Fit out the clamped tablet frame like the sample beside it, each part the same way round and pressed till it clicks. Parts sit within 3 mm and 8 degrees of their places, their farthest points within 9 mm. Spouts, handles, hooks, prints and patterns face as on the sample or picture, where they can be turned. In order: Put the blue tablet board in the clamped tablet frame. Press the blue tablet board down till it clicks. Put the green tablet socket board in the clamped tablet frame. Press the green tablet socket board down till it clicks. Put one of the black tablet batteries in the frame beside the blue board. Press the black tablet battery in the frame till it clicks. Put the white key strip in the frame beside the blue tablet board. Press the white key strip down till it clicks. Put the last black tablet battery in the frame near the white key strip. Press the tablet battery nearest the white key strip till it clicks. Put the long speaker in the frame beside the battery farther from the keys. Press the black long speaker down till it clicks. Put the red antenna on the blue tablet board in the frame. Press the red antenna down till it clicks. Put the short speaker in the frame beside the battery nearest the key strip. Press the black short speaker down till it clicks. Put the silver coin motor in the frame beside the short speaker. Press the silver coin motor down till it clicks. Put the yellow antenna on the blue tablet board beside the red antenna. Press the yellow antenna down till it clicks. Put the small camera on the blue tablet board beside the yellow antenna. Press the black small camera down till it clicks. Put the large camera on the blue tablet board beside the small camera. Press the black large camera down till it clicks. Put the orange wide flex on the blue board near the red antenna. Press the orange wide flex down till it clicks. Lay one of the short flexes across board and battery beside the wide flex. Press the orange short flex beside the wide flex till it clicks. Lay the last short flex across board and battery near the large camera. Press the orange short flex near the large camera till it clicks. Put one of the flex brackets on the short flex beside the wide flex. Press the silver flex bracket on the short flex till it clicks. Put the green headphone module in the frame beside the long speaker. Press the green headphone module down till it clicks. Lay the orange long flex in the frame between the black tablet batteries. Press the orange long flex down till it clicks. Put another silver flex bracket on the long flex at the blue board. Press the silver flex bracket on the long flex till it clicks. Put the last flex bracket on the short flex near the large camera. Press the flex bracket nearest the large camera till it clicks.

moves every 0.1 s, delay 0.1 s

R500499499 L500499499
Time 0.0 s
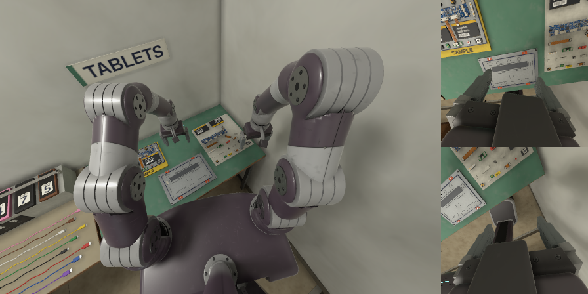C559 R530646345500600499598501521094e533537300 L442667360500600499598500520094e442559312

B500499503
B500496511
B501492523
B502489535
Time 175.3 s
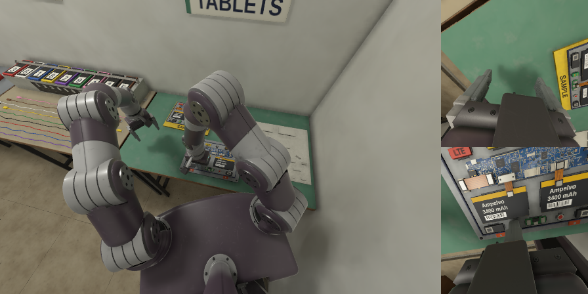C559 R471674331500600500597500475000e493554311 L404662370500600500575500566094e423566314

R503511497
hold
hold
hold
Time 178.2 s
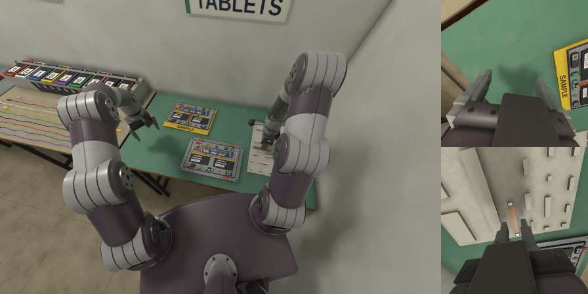C559 R549670357499600499476499403028e544552326 L404662370500600500575500566094e422566314

hold
R500499499500500500500
hold
R500500500
R500504500
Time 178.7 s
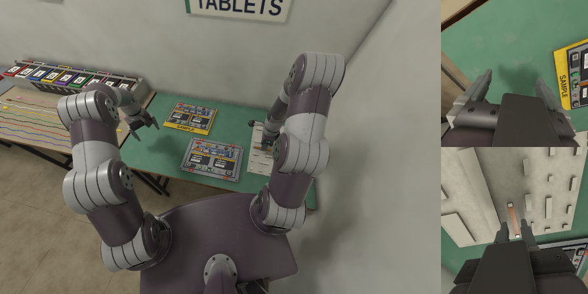C559 R549671357499600500476499403028e544552327 L404662370500600500575500566094e423566314

R499508500
R499508499
R500506499
R500505499
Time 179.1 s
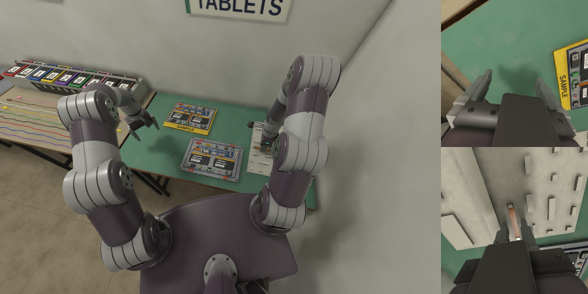C559 R549674357500600499476499403028e544554329 L404662370500600500575500566094e423566314

R500504499
hold
R500500499
R500499499500500500480
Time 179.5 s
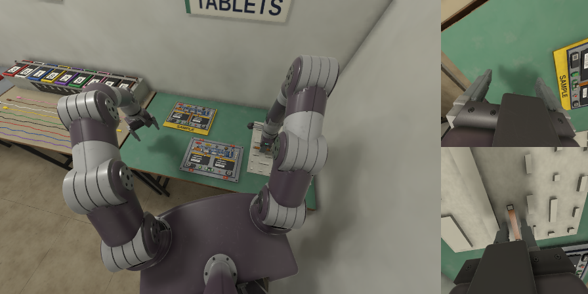C559 R549676357499600500476499403028e544555330 L404662370500600500575500566094e423566314

hold
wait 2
R500500499500500500496
hold
R500499499
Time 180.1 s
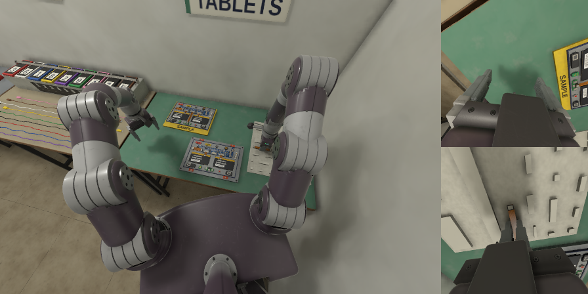C559 R549676357499600499476499403011e544555330 L404662370500600500575500566094e423566314

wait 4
R499499499
hold
hold
hold
R500495499
R499490499500499500500
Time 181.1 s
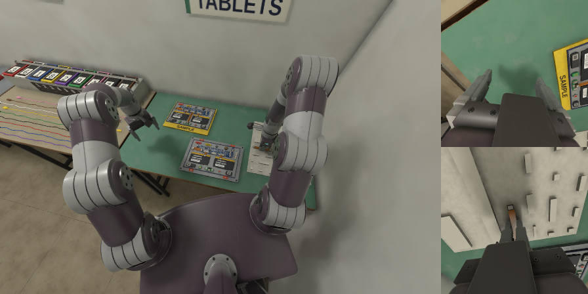C559 R549675357499600499476499403011e544555330 L404662370500600500575500566094e423566314

R494486497500496500500
R486484495500491500500
R473485492500482500500
R460488489500472500500
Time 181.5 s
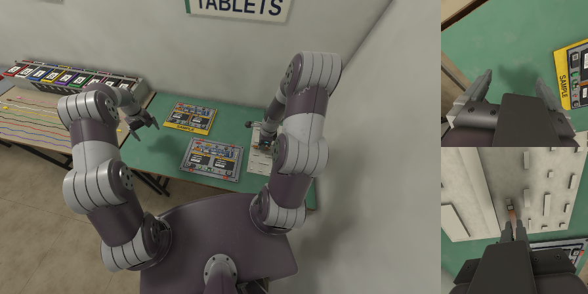C559 R545670356500600500485500401011e542551326 L404662370500600500575500566094e422566314

R449492485500464500500
R441495482499459501500
R437498481499457501500
R436500481499457501500
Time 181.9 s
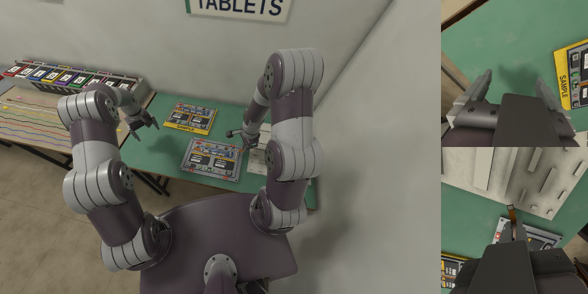C559 R523667350501600499538499408011e529548322 L404662370500600500575500566094e423566314

R437500481500457501500
R438501481499457502500
R445503483499461502500
R453505486499467501500
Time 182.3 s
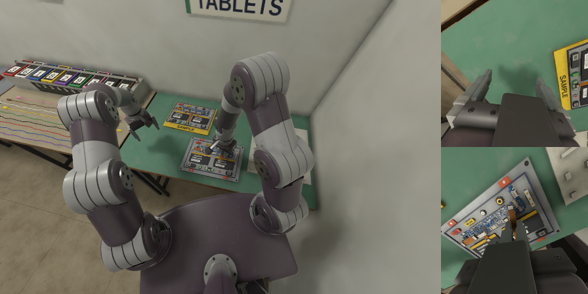C559 R498668343501600499585499447011e513548317 L404662370500600500575500566094e423566314

R466506490500476501500
R480508493500486501500
R491507496500493501500
R498506498
